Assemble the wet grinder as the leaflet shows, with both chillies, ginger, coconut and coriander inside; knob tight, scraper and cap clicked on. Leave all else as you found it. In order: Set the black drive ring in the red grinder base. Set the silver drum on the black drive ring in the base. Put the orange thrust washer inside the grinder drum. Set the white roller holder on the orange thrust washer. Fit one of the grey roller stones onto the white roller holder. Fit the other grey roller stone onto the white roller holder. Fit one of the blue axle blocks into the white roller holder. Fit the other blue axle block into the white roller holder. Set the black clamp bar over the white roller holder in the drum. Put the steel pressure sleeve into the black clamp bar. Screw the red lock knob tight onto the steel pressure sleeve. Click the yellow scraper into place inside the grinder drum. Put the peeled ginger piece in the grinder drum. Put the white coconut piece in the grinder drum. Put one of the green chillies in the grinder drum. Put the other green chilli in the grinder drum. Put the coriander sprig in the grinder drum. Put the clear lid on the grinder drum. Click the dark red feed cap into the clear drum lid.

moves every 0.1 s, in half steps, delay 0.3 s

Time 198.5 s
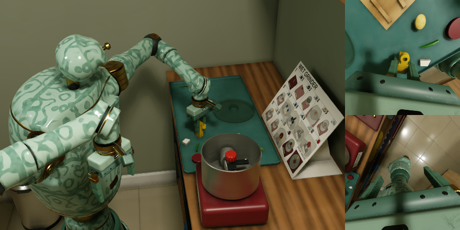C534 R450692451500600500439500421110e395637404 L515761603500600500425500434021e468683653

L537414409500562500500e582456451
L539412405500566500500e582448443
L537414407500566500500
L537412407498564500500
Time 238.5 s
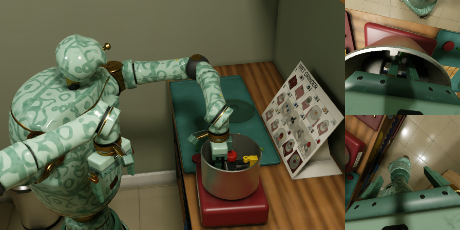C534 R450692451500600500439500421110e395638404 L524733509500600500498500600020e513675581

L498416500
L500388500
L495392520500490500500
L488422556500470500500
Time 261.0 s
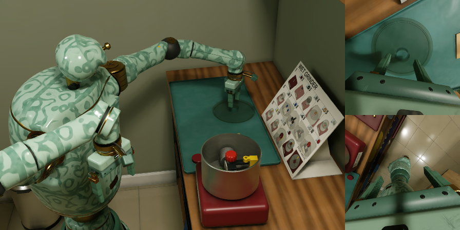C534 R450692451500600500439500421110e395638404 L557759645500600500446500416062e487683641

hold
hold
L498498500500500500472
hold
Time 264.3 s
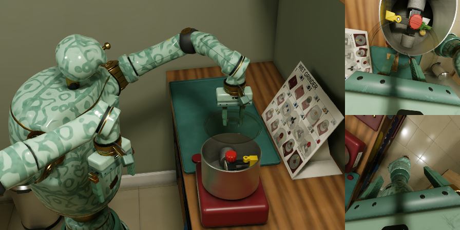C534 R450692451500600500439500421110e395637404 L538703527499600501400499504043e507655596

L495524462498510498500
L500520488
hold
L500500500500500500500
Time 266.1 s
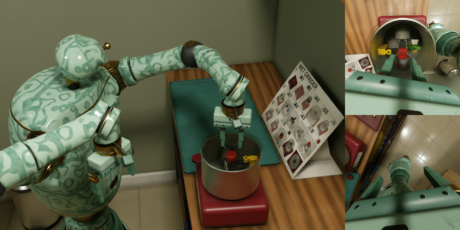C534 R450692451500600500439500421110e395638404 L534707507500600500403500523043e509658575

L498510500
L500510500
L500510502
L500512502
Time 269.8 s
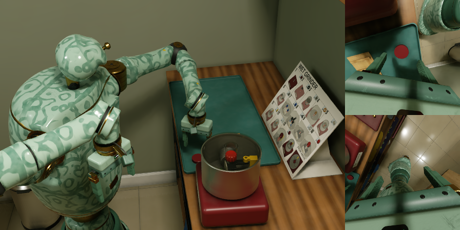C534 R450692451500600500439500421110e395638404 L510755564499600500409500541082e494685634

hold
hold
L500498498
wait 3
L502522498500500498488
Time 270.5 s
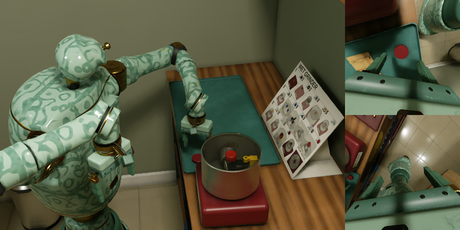C534 R450692451500600500439500421110e395638404 L510755564500600500409500541082e494686634

L504546496500500498486
L504556496500500500500
L502550498
L500540500
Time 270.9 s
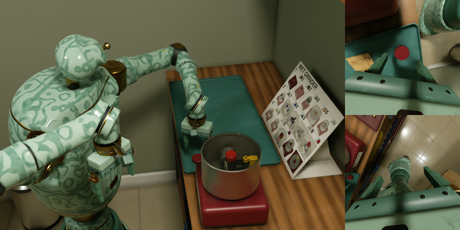C534 R450692451500600500439500421110e395638404 L510758564500600500409500541068e494686633

L500528502
L498514500
hold
hold
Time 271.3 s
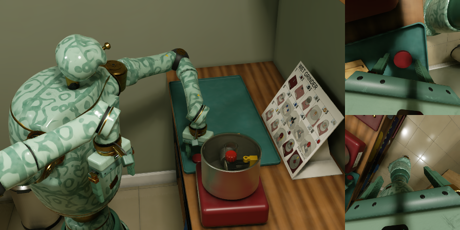C534 R450692451500600500439500421110e395638404 L511768563500600500409500541068e495691631

L500498500500500500472
hold
hold
hold
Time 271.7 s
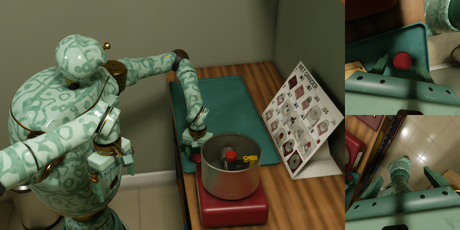C534 R450692451500600500439500421110e395638404 L511769563500600500409500541068e495692631

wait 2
L500470498
L500438494
L503408484500498500500e508456498
L507392474e516446487
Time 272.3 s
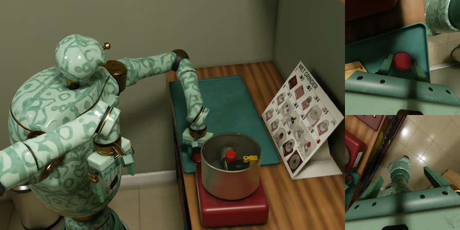C534 R450692451500600500439500421110e395638404 L511769563500600500409500541048e495692631

L511384466
L513382460502496502500
L513380458
L513380458500496500500
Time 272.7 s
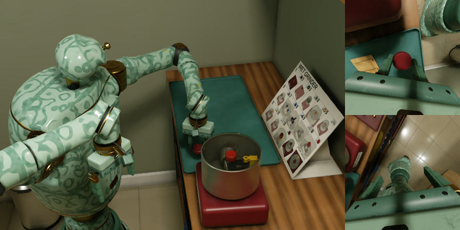C534 R450692451500600500439500421110e395638404 L512752560501600499408501540048e496684631

L513380458
L513382458500496500500
L514388451500496500500
L518402439500496500500
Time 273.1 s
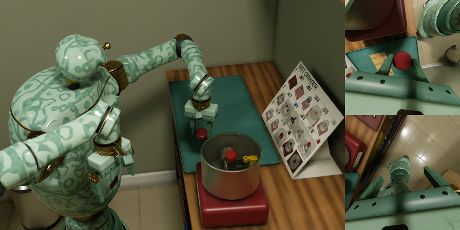C534 R450692451500600500439500421110e395638404 L514727552500600500407500538048e501671624

L525440415500494500500
L534476393500490500500
L538498379500490500500
L538500379498490498500
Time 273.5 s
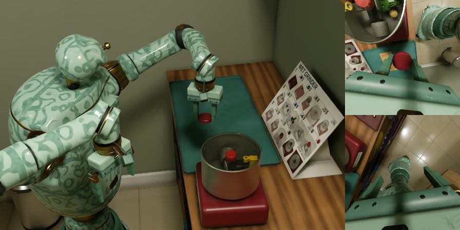C534 R450692451500600500439500421110e395638404 L517704541500600500406500535048e503657612

L534502387498490498500
L531504401498492498500
L522516431498494498500
L511526464
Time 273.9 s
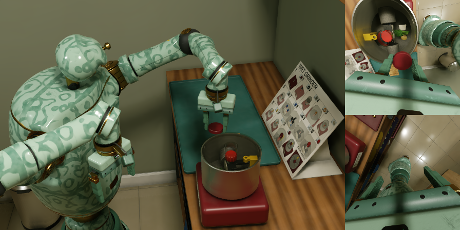C534 R450692451500600500439500421110e395637404 L524701517499600501404499529048e508653587

L504520488
L500508498
hold
hold
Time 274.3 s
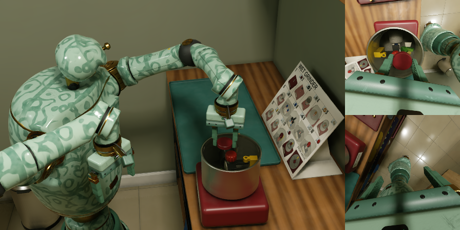C534 R450692451500600500439500421110e395638404 L529703502499600501403499524048e508655572

L512504514
L523506525
L525506527
L521504521502500500500
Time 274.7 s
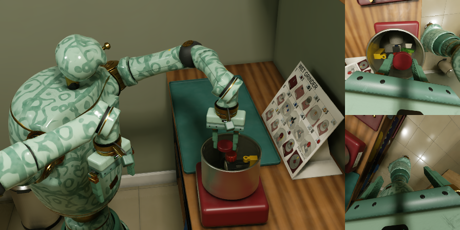C534 R450692451500600500439500421110e395638404 L529704501500600500403500525048e508656571

L510502512
hold
L500500502500500498500
hold
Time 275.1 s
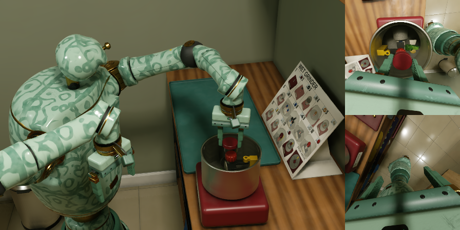C534 R450692451500600500439500421110e395638404 L534706506499600500403499525048e509658574

hold
L498500500
L498504500
L500506500
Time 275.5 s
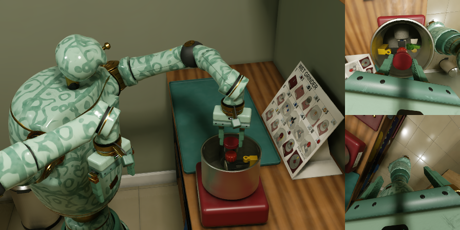C534 R450692451500600500439500421110e395638404 L534706507500600501403500525048e509658575

L500508500
L498510500
L498510500
L498510500
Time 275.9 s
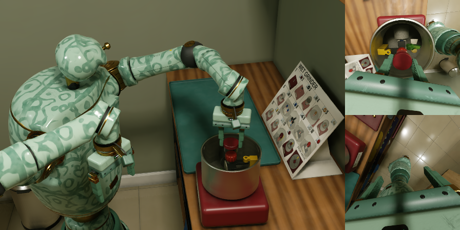C534 R450692451500600500439500421110e395638404 L534707507500600501403500525048e509658575

L498512500
L500510500
L500508502
L500510502
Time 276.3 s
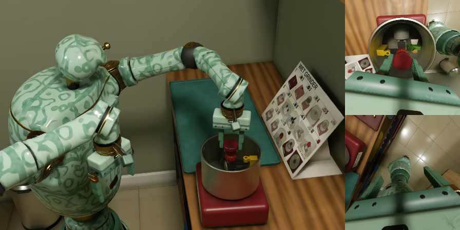C534 R450692451500600500439500421110e395638404 L534709507500600501403500525048e510660575

L500516500
L500520500
L500498500
hold
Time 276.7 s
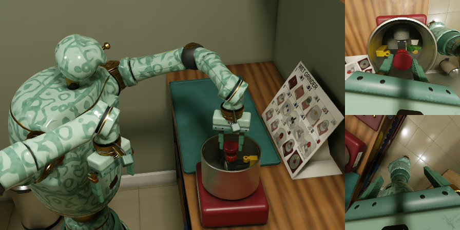C534 R450692451500600500439500421110e395638404 L534710507501600500403501525048e510660575

hold
hold
hold
hold
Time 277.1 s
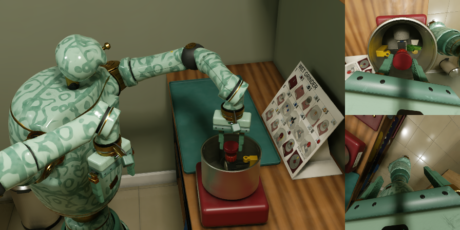C534 R450692451500600500439500421110e395638404 L534710507500600501403500525048e510660575

L500498500500500500516
hold
hold
L498500500
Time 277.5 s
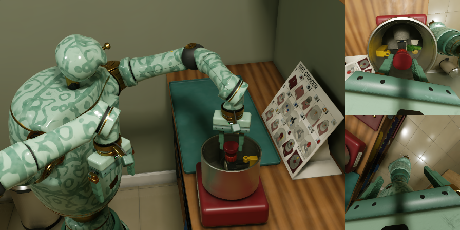C534 R450692451500600500439500421110e395638404 L534710507500600501403500525048e510660575

L498488500500500500507
L498458500
L496428504500500500512
L484406511
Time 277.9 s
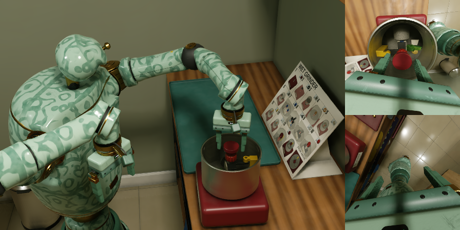C534 R450692451500600500439500421110e395638404 L534710507500600501403500525071e510660575

L469404521500500500519
L447420538
L440442546500500502508
L447462542
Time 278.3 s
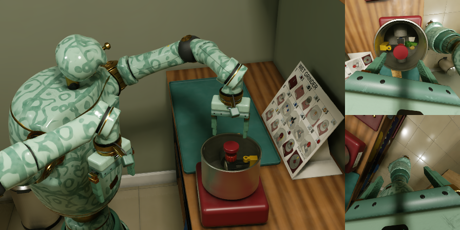C534 R450692451500600500439500421110e395638404 L532694508500600501403500525098e507653575

L463478527
L482492513
hold
hold
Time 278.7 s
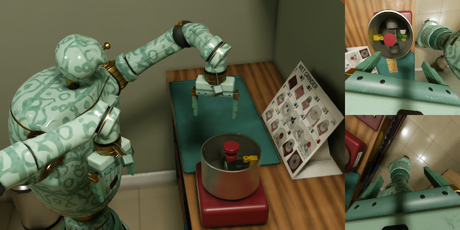C534 R450692452500600500439500421110e395638404 L521683516500600500403500525110e503643585

hold
hold
hold
L498500500
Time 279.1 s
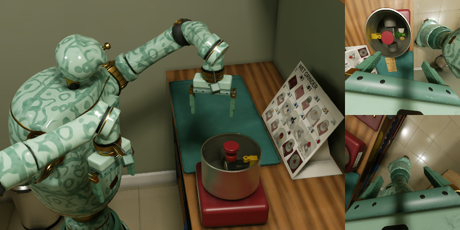C534 R450692451500600500439500421110e395638404 L520683517500600500403500524110e503642586

hold
hold
L498498502
hold
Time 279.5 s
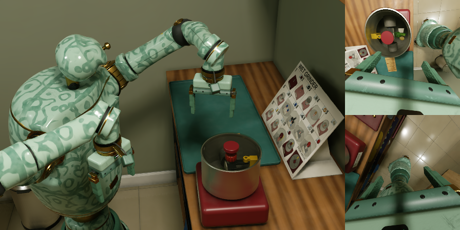C534 R450692451500600500439500421110e395638404 L520683517500600501403499524110e503642586

hold
hold
hold
hold
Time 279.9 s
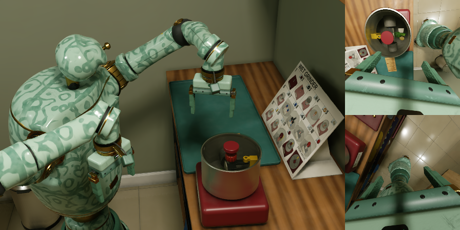C534 R450692451500600500439500421110e395638404 L520683517500600501403499524110e503642586

done
